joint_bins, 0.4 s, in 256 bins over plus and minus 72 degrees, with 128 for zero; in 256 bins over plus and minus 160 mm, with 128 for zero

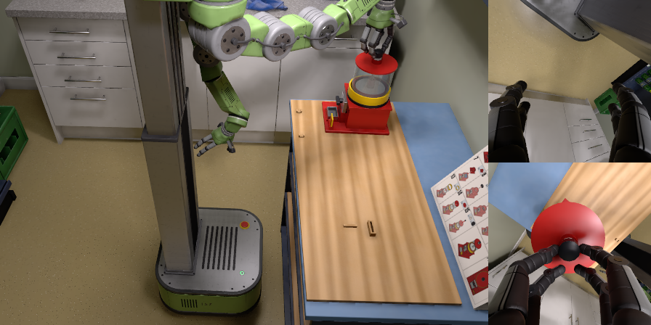R joints -39 67 1 45 62 -153 -119, 560 187 1146, 0 -4 -100, -75 -66 3, 28, tips 18 -23 148, 18 22 148, -18 15 147, -18 -15 147. L joints -3 -45 47 24 147 64 -151, -1 257 611, -44 24 -87, -80 -55 25, 126, tips 18 74 147, 18 -74 147, -18 -74 147, -18 74 147. Torso joints 819. Base. Camera 176 -1183 1939, -2 71 -70, 100 4 1

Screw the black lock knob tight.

129 133 127 120 121 137 149 22 128 137 125 128 115 123 128 116 123 128 141 123 128 128 128 128 128 128 128 255 128 128 128 128 128 128 128 128 128 128 128 128 128 128 128 128
